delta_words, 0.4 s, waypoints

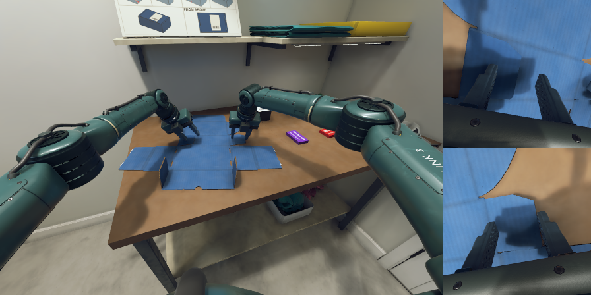R 77 364 582, -8 94 34, 100 8 2, 51. L -130 358 577, 39 85 35, 91 -42 0, 50. Base. Head -9 36. Camera 391, 0 59 81, 100 0 0

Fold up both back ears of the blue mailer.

R left 17 up 36 tipleft 10 close 1 L right 1 down 6 tipaway 0 open 1 B500500500
